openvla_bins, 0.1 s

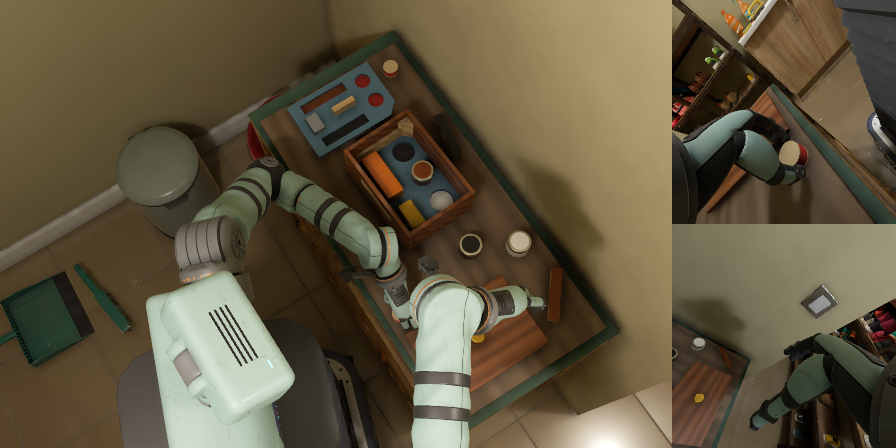R 243 128 1148, 9 31 95, 97 -25 0, 81, tips 13 -10 103, 18 89 104, 3 90 105. L 132 184 1599, 8 31 95, -52 -80 31, 38, tips 13 -15 104, 18 -65 105, 3 -66 105. Base. Camera 1615, -8 -32 -95

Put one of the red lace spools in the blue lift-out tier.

128 128 128 128 128 128 255 128 128 128 128 128 128 128 128 128 128 128 128 128 128 128 81 128 126 128 128 129 128 128 129 128 128 128 128
